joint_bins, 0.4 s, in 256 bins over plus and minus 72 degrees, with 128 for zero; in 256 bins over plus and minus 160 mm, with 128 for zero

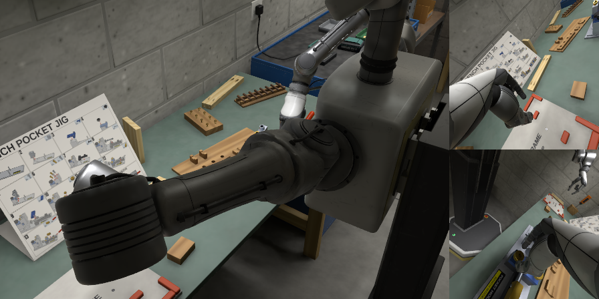R joints 70 95 -106 133 118 -32 -75, 357 -340 934, 0 0 -100, -11 99 0, 18, tips 15 27 134, 16 75 135, 7 47 80, -11 44 71. L joints 111 102 -144 139 44 -21 45, 469 346 1057, 0 0 -100, -82 57 0, 20, tips 14 -26 134, 17 -76 135, 7 -47 80, -11 -43 71. Torso joints 813. Base. Camera -151 828 1806, 45 -67 -59, -83 -55 0

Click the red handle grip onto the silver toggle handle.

125 126 127 127 127 130 127 46 127 124 129 128 131 128 128 128 128 128 128 128 128 128 128 128 128 128 128 48 128 128 128 128 128 128 128 128 128 128 128 128 128 128 128 128
